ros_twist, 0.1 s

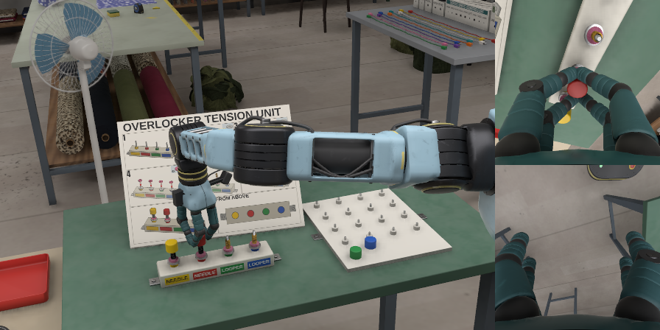R 361 -306 279, 0 0 -100, 0 100 0, 112, tips 19 -66 131, 19 66 131, -19 66 131, -19 -66 131. L 296 660 94, 0 0 -100, -78 -62 0, 0, tips 19 5 130, 19 -7 131, -19 -4 131, -19 7 131. Base. Camera -801 492 770, 90 5 -42, 3 -100 -5

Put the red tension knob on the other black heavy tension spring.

right_twist: {linear: {x: 0.000, y: 0.000, z: 0.000}, angular: {x: 0.00, y: 0.00, z: 0.00}}
right_gripper: {position: 0.112}
right_thumb: {thumb_x: 0.000, thumb_y: 0.000, thumb_z: 0.000}
right_index: {index_x: 0.000, index_y: 0.000, index_z: 0.000}
right_middle: {middle_x: 0.000, middle_y: 0.000, middle_z: 0.000}
right_ring: {ring_x: 0.000, ring_y: 0.000, ring_z: 0.000}
left_twist: {linear: {x: 0.002, y: 0.003, z: 0.000}, angular: {x: 0.00, y: 0.00, z: 1.87}}
left_gripper: {position: 0.000}
left_thumb: {thumb_x: 0.001, thumb_y: 0.047, thumb_z: 0.010}
left_index: {index_x: 0.000, index_y: -0.045, index_z: 0.020}
left_middle: {middle_x: 0.000, middle_y: -0.054, middle_z: 0.020}
left_ring: {ring_x: 0.000, ring_y: 0.044, ring_z: 0.015}
cmd_vel: {linear: {x: 0.000, y: 0.000}, angular: {z: 0.00}}
